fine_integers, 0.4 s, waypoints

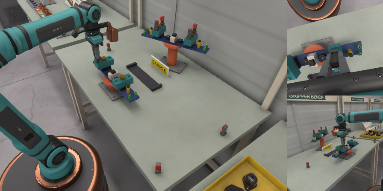R 426 185 180, 0 0 -100, -14 99 0, 17. Base. Camera 221 -806 787, 32 67 -67, 90 -44 0
42609,18452,17974,-2228,31331,-7,1743,0,0,0

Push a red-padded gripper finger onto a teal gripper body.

42612,18463,15988,-2227,31332,-5,0,4,4,1
